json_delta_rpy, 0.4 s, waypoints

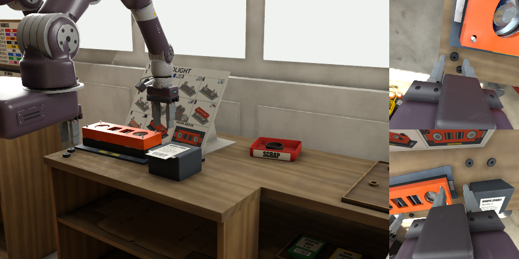R 511 -223 116, 0 0 -100, -18 -98 0, 43. L 435 101 48, 1 -1 -100, -18 -98 1, 43. Base. Camera -675 -856 470, 88 39 -27, 40 -92 -1

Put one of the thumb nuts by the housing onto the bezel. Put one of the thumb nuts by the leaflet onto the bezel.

{"right": {"position": {"x": 1.6, "y": -125.8, "z": -55.1}, "rotation": {"roll": -0.5, "pitch": 0.0, "yaw": 0.0}}, "left": {"position": {"x": 0.2, "y": -0.4, "z": 0.1}, "rotation": {"roll": 0.0, "pitch": -0.1, "yaw": 0.0}}}
